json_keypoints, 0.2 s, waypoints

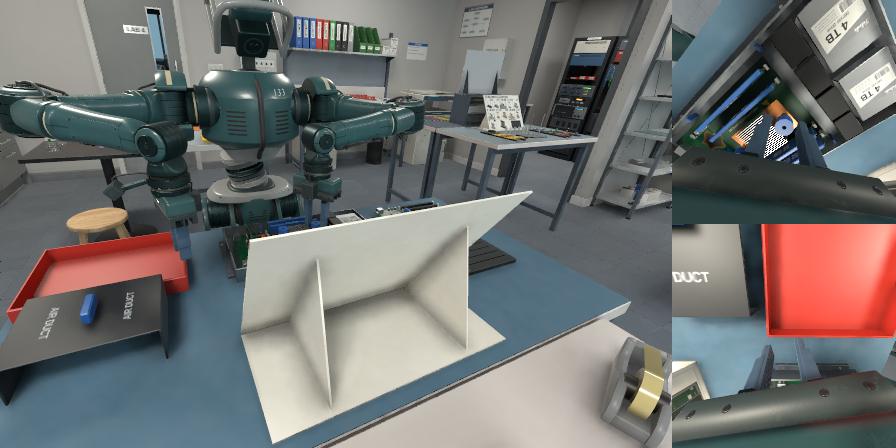R 457 -241 82, 0 0 -100, -97 -23 0, 30. L 396 68 62, 0 0 -100, 80 60 0, 34. Base. Camera 1068 -214 419, -80 40 -44, 43 90 5
{"right": {"points": [457.6, -241.0, 201.9, 481.8, -235.1, 81.9, 433.0, -246.9, 82.0]}, "left": {"points": [396.4, 68.2, 181.8, 417.9, 83.7, 61.7, 374.8, 51.7, 61.9]}, "base": [0.0, 0.0, 0.000]}

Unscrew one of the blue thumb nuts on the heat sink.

{"right": {"points": [457.6, -241.0, 201.7, 481.8, -235.2, 81.6, 433.0, -246.9, 81.7]}, "left": {"points": [396.5, 67.2, 181.8, 411.9, 79.2, 61.8, 380.8, 56.2, 61.8]}, "base": [-0.1, 0.2, 0.000]}
